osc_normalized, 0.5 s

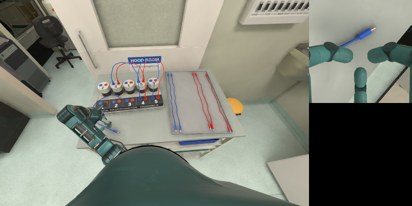R 426 233 926, -14 -35 -93, -98 -12 19, 24, tips 0 -20 136, 17 10 136, -18 10 136. Base. Head -8 54. Camera 102 -10 1570, 58 -8 -81, -14 -99 0

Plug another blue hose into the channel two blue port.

[-0.017, -0.130, -0.327, -0.004, -0.010, -0.144, 0.67, 0.000, 0.000, 0.000, 0.000, 0.000, 0.000, 0.000, 0.000, 0.000, 0.000, 0.000, 0.000, 0.000, 0.000]
